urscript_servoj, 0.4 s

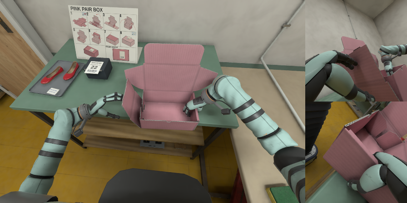R joints 36 35 -29 96 103 -102 -21, 436 -139 868, 1 -10 -100, -6 99 -10, 5, tips 13 31 104, 18 48 104, 4 49 104. L joints -2 25 3 108 135 -70 -35, 381 170 961, 13 -88 -46, -54 33 -78, 72, tips 13 3 104, 18 -82 105, 3 -82 105. Torso joints 287. Base. Head 6 50. Camera 108 9 1406, 58 6 -81, 10 -100 -1
servoj([0.6242, 0.6126, -0.5142, 1.6783, 1.8024, -1.7780, -0.3608]) # right
rq_move(239) # right
set_thumb([0.013, 0.031, 0.104]) # right
set_index([0.018, 0.048, 0.104]) # right
set_middle([0.004, 0.049, 0.104]) # right
servoj([-0.0312, 0.4297, 0.0604, 1.8906, 2.3492, -1.2291, -0.6081]) # left
rq_move(28) # left
set_thumb([0.013, 0.003, 0.104]) # left
set_index([0.018, -0.082, 0.105]) # left
set_middle([0.003, -0.082, 0.105]) # left
set_torso([0.287])
set_base([0.000, 0.000, 0.0000])
set_head([0.0987, 0.8660])

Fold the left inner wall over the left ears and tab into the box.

servoj([0.6192, 0.6084, -0.5170, 1.6698, 1.7927, -1.7758, -0.3693]) # right
rq_move(255) # right
set_thumb([0.014, 0.042, 0.101]) # right
set_index([0.017, 0.043, 0.103]) # right
set_middle([0.004, 0.048, 0.104]) # right
servoj([0.2188, 0.4598, -0.0701, 1.8230, 2.2749, -1.3680, -0.7017]) # left
rq_move(27) # left
set_index([0.018, -0.083, 0.105]) # left
set_base([0.000, 0.000, -0.0001])
